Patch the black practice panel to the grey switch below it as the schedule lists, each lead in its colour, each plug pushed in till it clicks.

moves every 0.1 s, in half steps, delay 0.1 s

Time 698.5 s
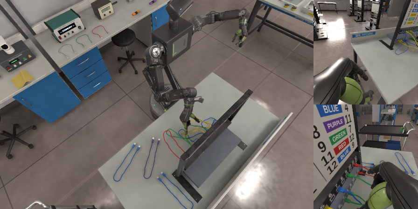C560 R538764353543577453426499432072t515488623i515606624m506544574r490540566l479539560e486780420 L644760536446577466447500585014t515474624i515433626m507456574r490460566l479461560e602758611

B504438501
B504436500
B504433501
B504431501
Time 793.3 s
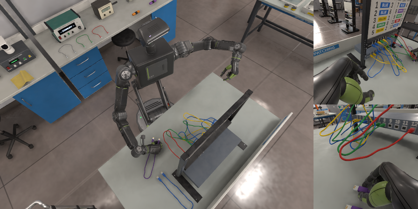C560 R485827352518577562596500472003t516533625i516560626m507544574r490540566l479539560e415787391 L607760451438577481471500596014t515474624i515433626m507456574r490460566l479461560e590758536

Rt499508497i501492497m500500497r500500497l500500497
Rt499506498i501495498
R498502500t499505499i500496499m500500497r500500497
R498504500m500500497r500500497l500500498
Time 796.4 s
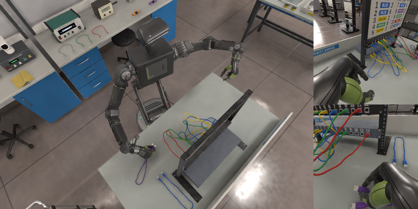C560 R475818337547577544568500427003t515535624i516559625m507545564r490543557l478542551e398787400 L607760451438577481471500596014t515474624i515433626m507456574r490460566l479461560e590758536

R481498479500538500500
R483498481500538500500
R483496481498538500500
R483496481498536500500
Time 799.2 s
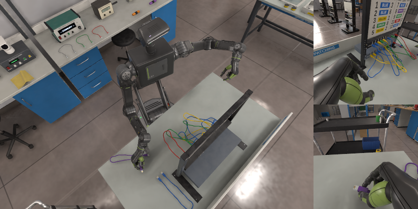C560 R454817303522577440406500465003t516535624i516559625m506545563r490543556l478542551e432799405 L607760451438577481471500596014t515474624i515433626m507456574r490460566l479461560e590758536

R488498474500538500500e531470454
R487498476500536500500e530466452
R487504478500532500500e525464455
R491514480500528500500e522466461
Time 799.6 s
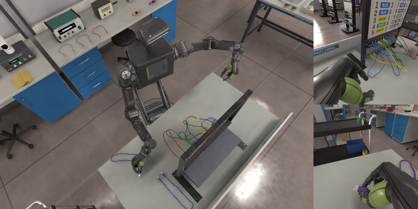C560 R451817297505576436400500492003t516535624i516559625m506545563r490543556l478542551e438792395 L607760451438577481471500596014t515474624i515433626m507456574r490460566l479461560e590758536

R492528489500518500500e518478476
R495536495500510500500e513490492
R498536500
R498530500
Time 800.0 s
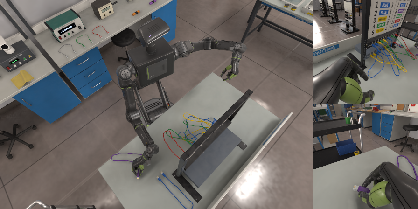C560 R450824295497576436400500504003t516535624i516559625m506545563r490543556l478542551e441789392 L607760451438577481471500596014t515474624i515433626m507456574r490460566l479461560e590758536

R498520502
R498512502
R498506502
Rt500509497i501490497
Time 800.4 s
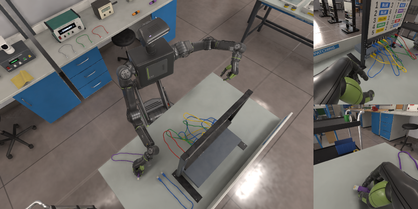C560 R450827295497576435400500504003t517535624i516559625m506545563r490543556l478542551e441789392 L607760451438577481471500596014t515474624i515433626m507456574r490460566l479461560e590758536

Rt500511496i502489496
Rt500513496i502487496m500500499
Rt500510497i501490497
Rt500503499i500497499m501500500
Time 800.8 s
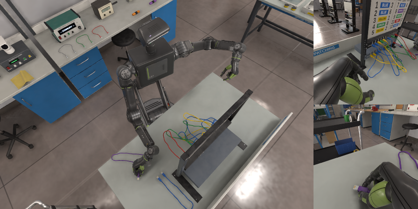C560 R450827295497576435400500504002t517535624i516559625m506545563r490543556l478542551e441789392 L607760451438577481471500596014t515474624i515433626m507456574r490460566l479461560e590758536

Rt500499500i500501500m500500501
Rt500496500i499504500
Rt500495500i499506500
Rt499492500i499509500m500499505r500500503l501499504
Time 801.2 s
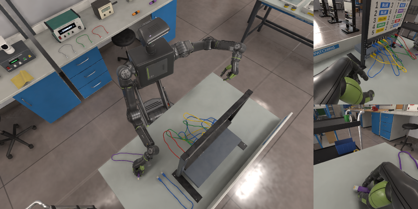C560 R450827295497576435400500504006t517532624i516560625m506545564r490543556l478542551e441789392 L607760451438577481471500596014t515474624i515433626m507456574r490460566l479461560e590758536

Rt498492500i499510500m500500504r500499504l500499503
Rt497493500i499509500m500499507r500498507l501498506
Rt497494500i499507500m500500504r500499504l500499503
Rt497499500i500504500m500499506r500499506l501499505
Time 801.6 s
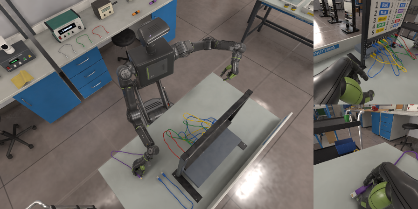C560 R450827295497576435400500504016t517526624i515569625m506544570r490541562l479539556e441789392 L607760451438577481471500596014t515474624i515433626m507456574r490460566l479461560e590758536

Rt499507499i501494499m500499503r500499503l500500502
Rt500514498i502487498m500500499r500500499l501500499
Rt500518496i502482496m500500497
Rm500500497r500500497
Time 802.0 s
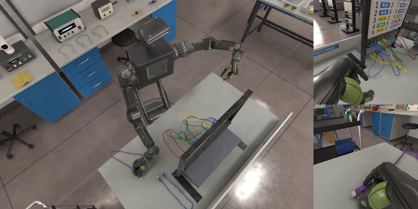C560 R450828295497576435400500504002t518535623i517561623m506544571r490541563l479539557e441789392 L608760451438577481471500596014t515474624i515433626m507456574r490460566l479461560e590758536

Rt498505499i500496499m500500497r500500497l501500498
R496494501t498498501i499501501m500500497l500500498
R498486502t499499501m500500497r500500497l500500498
R497464506t499498501i500501501m500500497r500501498l500501498
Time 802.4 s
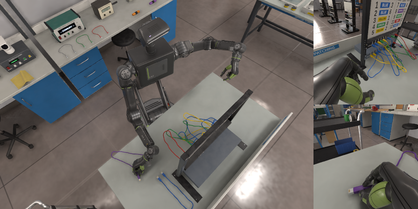C560 R450827295497577436400500504001t516536623i516561624m507544568r490540560l479540554e441789392 L607760451438577481471500596014t515474624i515433626m507456574r490460566l479461560e590758536

R498440516m500500499l500501499
R497426530m500500501r499501500l500501500
R498420540t500491501i499506501m500500505r500499504l500499504
R498430538r500499504
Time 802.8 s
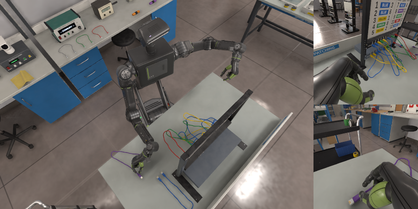C560 R450812301497576436400500504004t515534624i516562625m507543568r490541560l479540554e438792395 L607760451438577481471500596014t515474624i515433626m507456574r490460566l479461560e590758536

R500452528
R500474516m500500502r500500502l500500502
Rm500500502r500500502l500500502
R498498502r500500502
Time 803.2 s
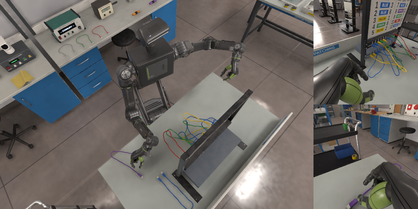C560 R450806305497577436400500504014t515527624i515567625m507543572r490540564l478539559e437793396 L607760451438577481471500596014t515474624i515433626m507456574r490460566l479461560e590758536

Rm499500502r500500502
hold
R498498502498498500500
R497498506498492500500m500500501e483504504
R497500510500484500500
R496500514500476498500
